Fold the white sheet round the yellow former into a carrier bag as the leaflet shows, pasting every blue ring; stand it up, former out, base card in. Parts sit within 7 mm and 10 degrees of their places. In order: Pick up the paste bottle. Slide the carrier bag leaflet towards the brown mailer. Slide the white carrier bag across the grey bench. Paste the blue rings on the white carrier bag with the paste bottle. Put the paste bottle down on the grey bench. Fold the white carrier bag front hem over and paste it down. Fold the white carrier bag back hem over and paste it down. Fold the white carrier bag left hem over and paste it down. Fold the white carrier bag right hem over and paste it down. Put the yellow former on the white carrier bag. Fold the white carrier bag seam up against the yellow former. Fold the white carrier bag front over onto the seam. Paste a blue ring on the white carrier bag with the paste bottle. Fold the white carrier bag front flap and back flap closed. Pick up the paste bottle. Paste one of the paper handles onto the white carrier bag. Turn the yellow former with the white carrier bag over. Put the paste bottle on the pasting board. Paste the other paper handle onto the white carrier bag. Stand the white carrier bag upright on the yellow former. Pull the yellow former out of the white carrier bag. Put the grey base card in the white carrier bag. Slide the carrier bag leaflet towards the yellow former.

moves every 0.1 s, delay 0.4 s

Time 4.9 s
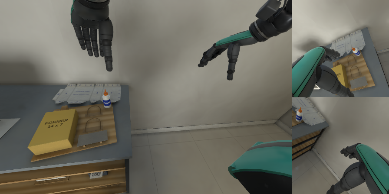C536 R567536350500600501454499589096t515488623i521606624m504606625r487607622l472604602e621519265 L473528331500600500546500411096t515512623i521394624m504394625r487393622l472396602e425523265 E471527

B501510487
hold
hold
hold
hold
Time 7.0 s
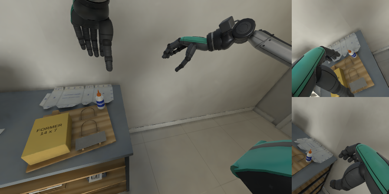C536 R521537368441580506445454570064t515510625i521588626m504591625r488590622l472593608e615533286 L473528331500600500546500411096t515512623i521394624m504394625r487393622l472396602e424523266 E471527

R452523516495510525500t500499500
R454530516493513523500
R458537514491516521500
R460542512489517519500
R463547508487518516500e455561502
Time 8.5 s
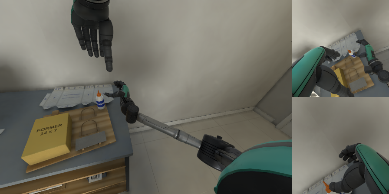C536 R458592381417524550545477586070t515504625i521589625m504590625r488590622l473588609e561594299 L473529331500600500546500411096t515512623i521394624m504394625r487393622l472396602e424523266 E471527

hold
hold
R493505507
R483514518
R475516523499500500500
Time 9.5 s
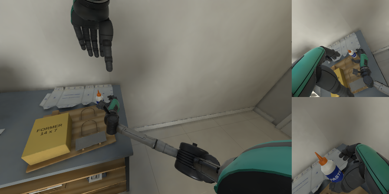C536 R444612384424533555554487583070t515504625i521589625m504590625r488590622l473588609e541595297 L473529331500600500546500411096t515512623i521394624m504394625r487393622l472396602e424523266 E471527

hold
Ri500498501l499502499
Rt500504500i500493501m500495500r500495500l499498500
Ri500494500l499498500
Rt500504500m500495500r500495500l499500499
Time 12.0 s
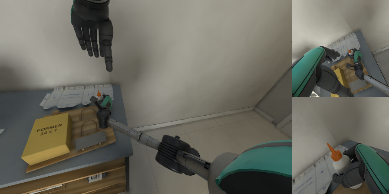C536 R436613390424533555554487583018t515526625i521559626m504559626r488560622l473587610e530591299 L473528331500600500546500411096t515512623i521394624m504394625r487393622l472396602e424523266 E471527

Rt501514497i500492498m500499499
R500500500t502521494i499488496m500498498r500496498l500502499
Rt502521494i499488496m500497498r500495498
Rt501518495m500497499
Ri499488495m500498499
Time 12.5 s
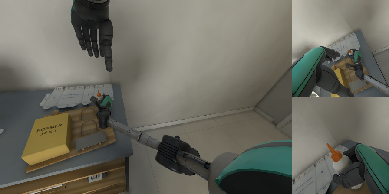C536 R436613390424533555554487583014t515526625i521558626m504553625r488559622l473587610e530591299 L473528331500600500546500411096t515512623i521394624m504394625r487393622l472396602e424523266 E471527

hold
Rr501495498
hold
Ri500491497 E511502
E536508
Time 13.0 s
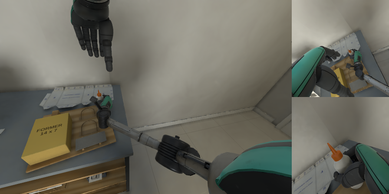C536 R436613390424533555554487583006t515531623i520555624m504550623r487558621l473586610e530591299 L473528331500600500546500411096t515512623i521394624m504394625r487393622l472396602e424523266 E471527

E568516
E592521
E597522
E579518
hold
hold
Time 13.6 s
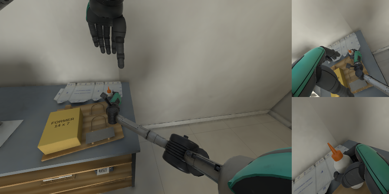C539 R463612399434533567567487573006t515531623i520555624m504550623r488557621l473586610e540590293 L490528334500600500531500405096t515512623i521394624m504394625r487393622l472396602e431522278 E481530

hold
hold
hold
hold
hold
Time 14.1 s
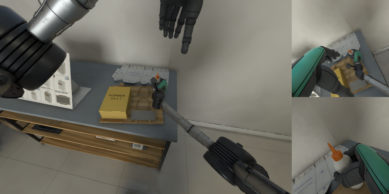C544 R518610402458533585587487548006t515531623i520555624m504550623r488557621l473586610e558588278 L523526332500600500500500400096t515512623i521394624m504394625r487393622l472396602e449520298 E500534

R508483498500501500500e513499500 L489495509496499501500t500496501i500504501m500504500r500505500l500503502e493490498
R518466495500502500500 L479491518492498502500t500490501i500510501m500510500r500510500l500507504e489480496
R529461493500502499500t501512496 L473490521489498502500t500489501i500512501m500512500r500512500l500509504e485475494
R537467490500503499500 L472493520489498502500t500487500i500512500m500512500r500512500l501509504
R544471488500504500500 L471497520490498501500t500488500i500511500m500512500r500512500l501508503
R547475488500504500500e519502492 L472503520490498500500t500488500i500511500m500512500r500512500l500509502e486484494
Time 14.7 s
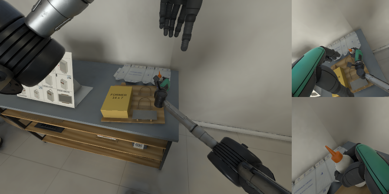C544 R523602400460533585588487546002t515535622i520554624m504549622r488555620l473586610e563588277 L518524337498600492501492400088t515505624i521403626m504401625r488401622l472401605e447516297 E500534

R548475488501504500500e535498487 L472508520490498500500t500488500i500511500m500512500r500512500l500511501e483480492
R548475487501504500500e540493489 L471511517491498499500t500495500i500501500m500501500r500505500l500506500e485487494
R549477486500504500500 L473518516491498499500t501482497i500508499m500503499r500504500l500505500e488497498
R549474488500504500500 L475518516492498498500t500499500i500503500m500504500l500503500e489501500
R549475487500504500500 L476521514493499498500t500494500i500505500m500504500r500502500l500503500
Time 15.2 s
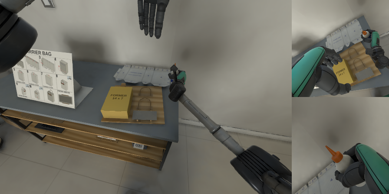C544 R545590395466534588591487540001t514535622i520554624m504549622r488555620l473586610e580589271 L505525346497597475504475403054t515488624i521419626m504419625r488419622l473415609e441508294 E500534

R548476487500504500500t502510497 L477524511493499498500t499505501i500499500m500503500
R545476488500504500500e504510482 L478524511493499498500m500501500
R542476489501504500500e470535482 L480523510494499498500i500499500
R531487492500503500500e463534487 L486515507t500502500
R515496496e479516495 L494506503499500499500
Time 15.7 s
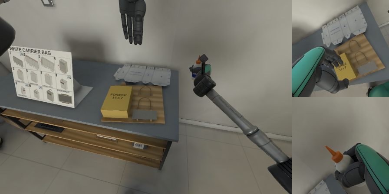C544 R571577388473534590593487533001t514535622i520554624m504549622r488555620l473586610e598583263 L492535353501592460506460408040t515479624i521424625m504423625r488423622l473421609e434510295 E500534

R503499499 L500500500
hold
hold
R500500500500501500500
hold
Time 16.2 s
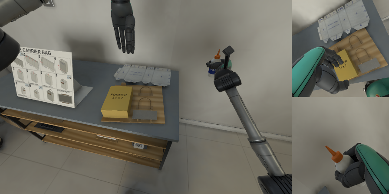C544 R583571385476534591594487530002t514535622i520554624m504549622r488555620l473587610e588593257 L486541356503589455505455411044t515483624i521423625m504424625r488423622l473421609e432514296 E500534

L499499499
R500499499
hold
hold
hold
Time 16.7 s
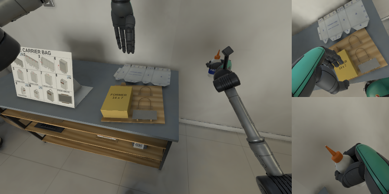C544 R583571385476533591595487529002t514535622i520554624m504549622r488555620l473587610e587593258 L486541356503589455505455411044t515483624i521423625m504424625r488423622l473421609e432514295 E500534

B500503499
Rt503510497 B501507498
B502513497
B504520496
L498500500 B505527494
B505532492
R498499500 B506538491
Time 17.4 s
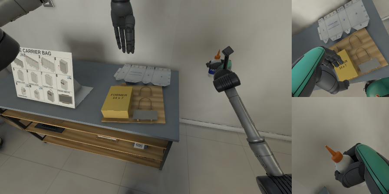C544 R583571385476533591595487529002t515535622i520554624m504549622r488555620l473587610e587593258 L486541356503589455506455411044t515483624i521423625m504424625r488423622l473421609e431514296 E500534

B507543490
B508548488
B509553487
B510558486
B511561486
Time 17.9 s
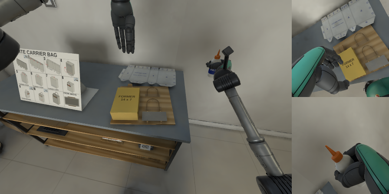C544 R583571385476533591595487529002t515535622i520554624m504549622r488555620l473588610e589593258 L486541356503589455505455411044t515483624i521423625m504424625r488423622l473421609e434514295 E500534

B511564485
B511567484
B512570483
B513572483
B513574482
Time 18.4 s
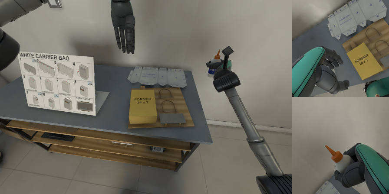C544 R583571385476533591595487529002t515535622i520554624m504549622r488554620l473588610e591593258 L486541356503589455505455411044t515483624i521423625m504424625r488423622l473421609e435514294 E500534

B513574482
Rt501510498 B513574482
B513574483
B513573483
B512572483
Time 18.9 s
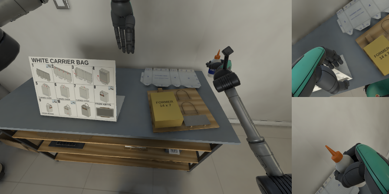C544 R583571385476533591595487529002t515535622i520554624m504549622r488554620l473588610e591593257 L486541356503589455505455411044t515483624i521423625m504424625r488423622l473421609e435514294 E500534

B512570483
B512567484
B511564485
B510561485
B510557486
